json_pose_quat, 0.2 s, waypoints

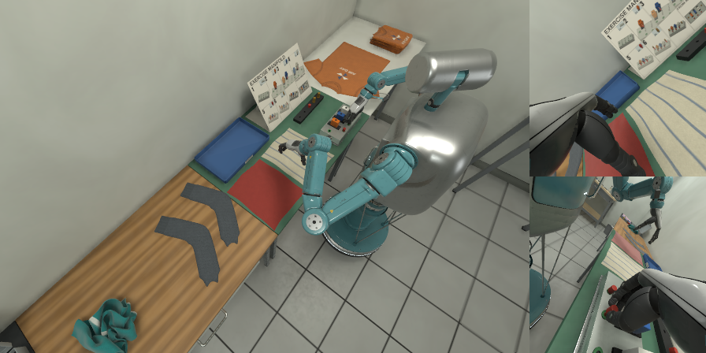R 339 -171 78, 2 7 -100, 26 96 7, 8, tips 15 36 124, 24 58 125, 6 59 125. L 425 259 158, 0 0 -100, -100 0 0, 96, tips 15 12 123, 21 -106 124, 4 -106 125. Base. Camera 141 807 1064, 31 -37 -87, -78 -62 -1
{"right": {"position": [0.339, -0.171, 0.078], "rotation": [0.004, 0.133, 0.990, 0.036], "gripper": 0.008, "thumb": [0.015, 0.036, 0.124], "index": [0.024, 0.058, 0.125], "middle": [0.006, 0.059, 0.125]}, "left": {"position": [0.425, 0.259, 0.158], "rotation": [0.000, 0.707, -0.707, 0.000], "gripper": 0.096, "thumb": [0.015, 0.012, 0.123], "index": [0.021, -0.106, 0.124], "middle": [0.004, -0.106, 0.125]}, "base": [0.000, 0.000, 0.000]}

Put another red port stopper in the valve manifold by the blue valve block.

{"right": {"position": [0.339, -0.171, 0.072], "rotation": [0.008, 0.133, 0.990, 0.037], "gripper": 0.000, "thumb": [0.015, 0.041, 0.122], "index": [0.024, 0.056, 0.124], "middle": [0.006, 0.056, 0.124]}, "left": {"position": [0.425, 0.259, 0.159]}, "base": [0.000, 0.000, -0.001]}
